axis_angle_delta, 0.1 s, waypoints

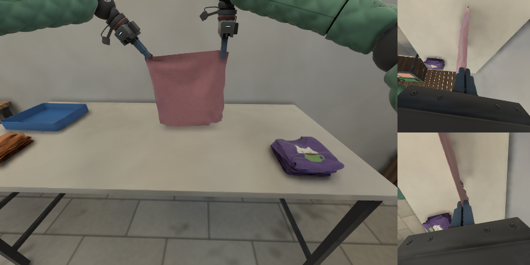R 882 -132 359, 12 -1 -99, 99 -5 12, 2. L 897 181 360, 7 -62 -78, 99 -5 12, 2. Base. Camera 154 -2 442, 85 -3 -53, -4 -100 0

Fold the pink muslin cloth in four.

right position: 1.5 -0.1 -0.2; rotation: -0.09 -1.00 -0.03 1.2; gripper: 0.0
left position: 1.5 -0.1 -0.2; rotation: -0.05 -0.95 0.30 0.8; gripper: 0.0
base: 0.0 0.0 0.0
